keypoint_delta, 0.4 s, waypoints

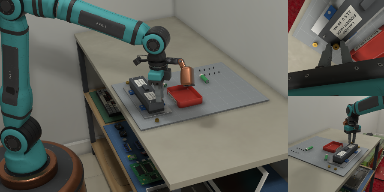R 1 826 1572, 0 100 1, 28 -1 96, 22. Camera 898, -3 46 89, 100 7 0

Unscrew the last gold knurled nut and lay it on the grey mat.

R500500501471499527528500468
